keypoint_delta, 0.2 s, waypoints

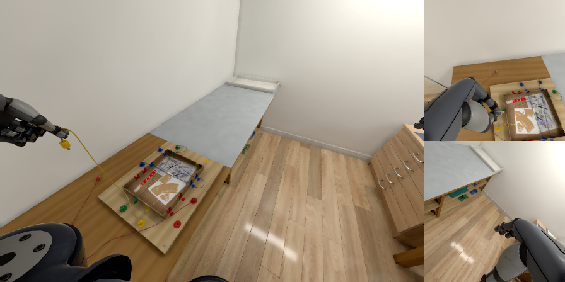R 430 164 195, 0 100 0, 34 0 94, 96, tips 15 -12 123, 21 106 124, 4 106 125, -13 107 122, -28 104 102. L -357 202 271, 44 84 33, 89 -36 -28, 0, tips 9 -45 121, 18 -44 122, 6 -45 63, -10 -43 56, -22 -42 51. Base. Head 20 40. Camera 1443, 0 64 77, 100 0 0

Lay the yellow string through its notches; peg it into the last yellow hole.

R500500500 L497475509517484507520484512t507500501i500499500m500500500r499501500l500500500 B500500500
